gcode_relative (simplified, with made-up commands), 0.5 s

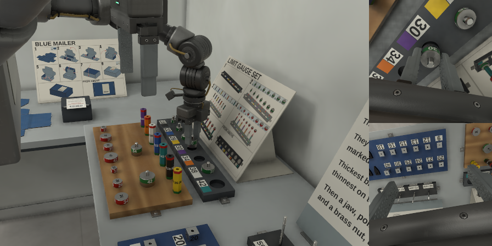R 312 -155 386, 0 0 -100, 0 100 0, 110. L 600 236 38, 0 0 -100, 91 42 0, 29. Base. Camera 172 -652 540, 37 83 -41, 92 -40 3

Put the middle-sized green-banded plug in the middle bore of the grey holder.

T2 G91 G1 X0.4 Y0.2 Z-9.7 A0.0 B0.0 C0.0 S0.0
